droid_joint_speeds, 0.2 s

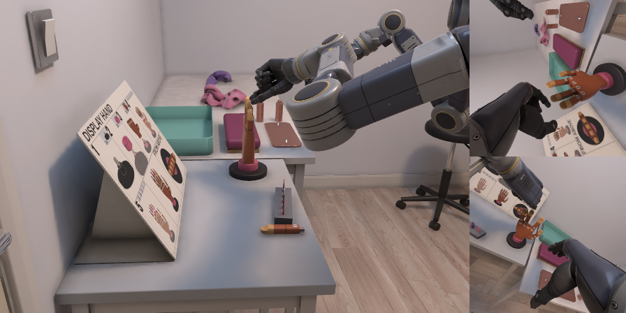R joints 91 30 -60 127 53 -90 -13, 402 -302 221, 19 5 -98, 95 25 20, 96, tips 15 -12 123, 21 106 124, 4 106 125, -13 107 122, -28 104 102. L joints 3 64 -80 91 5 -72 2, 559 -95 231, 76 33 -56, -40 92 0, 17, tips 15 -24 124, 17 -69 125, 6 -44 74, -10 -40 66, -22 -39 60. Torso joints 598. Base. Camera 272 883 494, 30 -87 -38, -94 -33 0

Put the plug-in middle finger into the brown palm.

[0.00, 0.00, 0.00, -0.01, 0.00, 0.01, -0.01, 0.00, 0.000, 0.000, 0.000, 0.000, 0.000, 0.000, 0.000, 0.000, 0.000, 0.000, 0.000, 0.000, 0.000, 0.000, 0.000, 0.59, -0.14, 0.12, 0.46, 0.71, 0.02, -0.23, 0.82, 0.000, 0.000, 0.000, 0.000, 0.000, 0.000, 0.000, 0.000, 0.000, 0.000, 0.000, 0.000, 0.000, 0.000, 0.000, 0.002, 0.000, 0.000, 0.00]
